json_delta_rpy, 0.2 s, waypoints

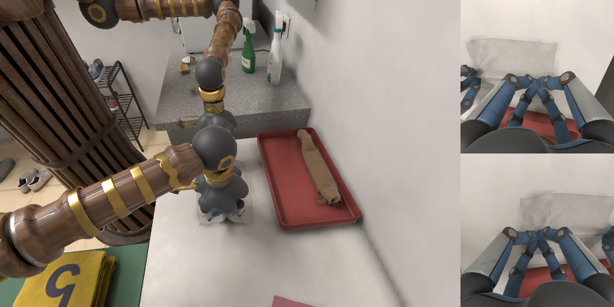R 689 -175 867, -6 12 -99, 34 93 10, 4, tips 0 -11 176, 11 -3 176, -1 12 177, -12 4 177. L 614 -12 870, 10 -20 -97, -93 33 -16, 5, tips 0 14 175, 7 3 171, 1 -10 173, -10 -2 173. Base. Camera 834 -444 1419, -26 62 -74, 94 33 -5

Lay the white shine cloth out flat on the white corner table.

{"right": {"position": {"x": -0.2, "y": 0.2, "z": 6.0}, "grip": 0.00, "thumb": {"thumb_x": 0.0, "thumb_y": 15.4, "thumb_z": -10.1}, "index": {"index_x": -24.2, "index_y": 2.8, "index_z": -16.6}, "middle": {"middle_x": 1.0, "middle_y": -25.1, "middle_z": -17.1}, "ring": {"ring_x": 25.4, "ring_y": -3.9, "ring_z": -17.0}}, "left": {"position": {"x": 0.1, "y": -0.8, "z": 3.2}, "grip": 0.00, "thumb": {"thumb_x": 0.0, "thumb_y": -13.0, "thumb_z": -8.0}, "index": {"index_x": -12.5, "index_y": -2.9, "index_z": -8.2}, "middle": {"middle_x": -1.0, "middle_y": 18.0, "middle_z": -12.0}, "ring": {"ring_x": 17.9, "ring_y": 2.0, "ring_z": -12.0}}, "base": {"forward": -0.1, "left": 0.0, "turn_left": 0.0}}
